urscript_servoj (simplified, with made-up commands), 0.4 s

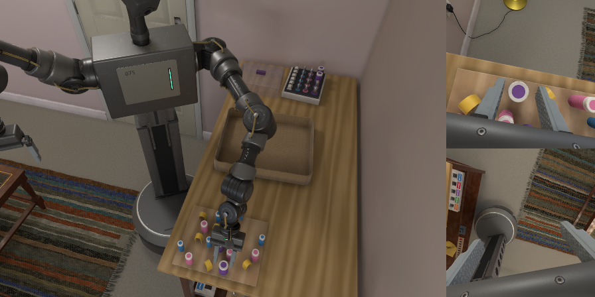R joints -17 139 29 108 -75 44 134, 432 -424 472, 0 0 -100, 0 -100 0, 110. L joints 85 13 -114 61 -37 -2 -71, 734 109 96, 42 -27 -87, -54 -84 0, 45. Torso joints 857. Base. Camera 1154 -26 1194, -63 19 -75, 29 96 1
right: servoj([-0.2994, 2.4259, 0.5041, 1.8871, -1.3122, 0.7695, 2.3453])
right: rq_move(0)
left: servoj([1.4859, 0.2331, -1.9927, 1.0574, -0.6448, -0.0282, -1.2460])
left: rq_move(150)
set_torso([0.857])
set_base([0.000, 0.000, 0.0000])

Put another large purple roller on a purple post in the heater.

right: servoj([-0.3000, 2.4268, 0.5048, 1.8869, -1.3119, 0.7701, 2.3462])
left: servoj([1.4751, 0.2307, -1.9951, 1.0467, -0.6358, -0.0284, -1.2511])
set_base([0.000, 0.000, -0.0001])
